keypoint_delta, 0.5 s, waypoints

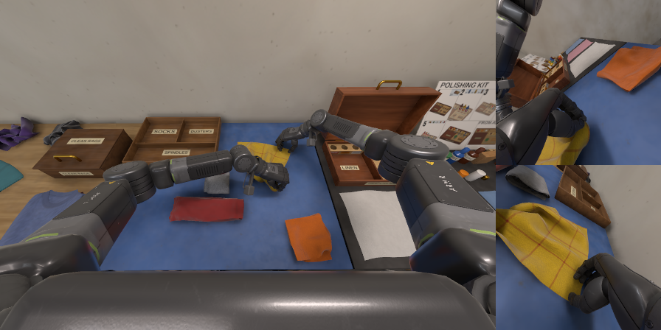R 179 608 519, 0 100 0, -92 0 38, 27, tips 15 25 124, 21 67 125, 4 68 125, -13 68 121, -27 70 109. L 121 582 301, 20 98 0, -98 20 0, 0, tips 13 -43 124, 22 -48 125, 4 -51 126, -13 -47 122, -28 -49 109. Base. Head 0 54. Camera 623, 0 82 58, 100 0 0

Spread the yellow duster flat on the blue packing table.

R500503500493500502510501495t500504500i500495500m500494500r500496500l500495500 L500500501500501499500501499t504479491i498511495m500506497r500500500l500500500 B500500500
